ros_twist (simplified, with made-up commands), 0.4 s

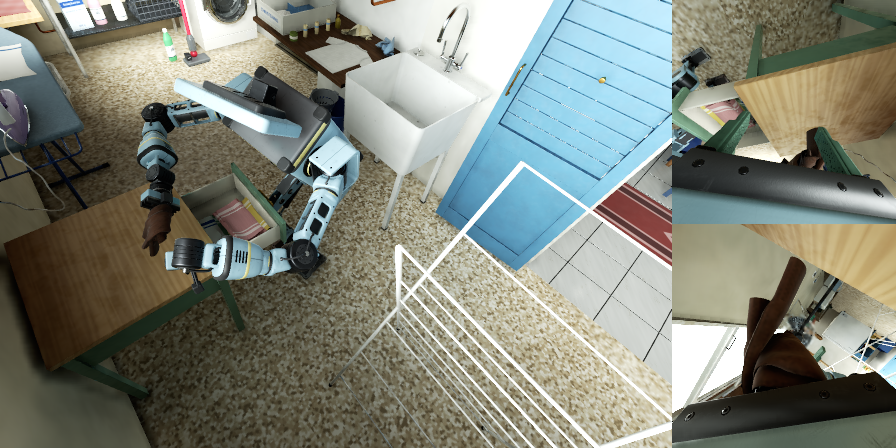R 617 -11 877, 53 84 -11, -62 29 -73, 4. L 627 166 881, -4 -45 -89, 84 -50 21, 91. Base. Camera 742 760 1806, -48 -34 -81, -68 73 10

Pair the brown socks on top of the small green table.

right_twist: {linear: {x: 0.000, y: 0.000, z: 0.000}, angular: {x: 0.00, y: 0.00, z: 0.00}}
right_gripper: {position: 0.003}
left_twist: {linear: {x: 0.054, y: -0.130, z: -0.019}, angular: {x: 0.34, y: -0.09, z: 0.03}}
left_gripper: {position: 0.101}
cmd_vel: {linear: {x: 0.000, y: 0.000}, angular: {z: 0.000}}
